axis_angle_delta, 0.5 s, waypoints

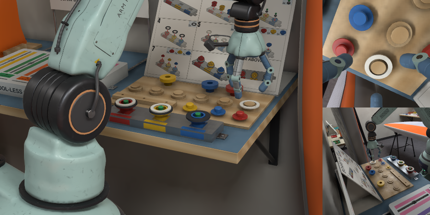R 496 -7 919, -1 0 -100, 96 26 0, 70, tips 0 -43 147, 38 22 146, -37 22 147. Camera -546 -739 1431, 65 64 -41, 69 -72 -4

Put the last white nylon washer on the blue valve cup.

position: 1.2 -0.7 -2.2; rotation: -0.43 -0.90 -0.02 0.6; gripper: 7.1; thumb: 0.0 0.0 0.0; index: 0.1 0.0 0.0; middle: 0.0 0.0 0.0
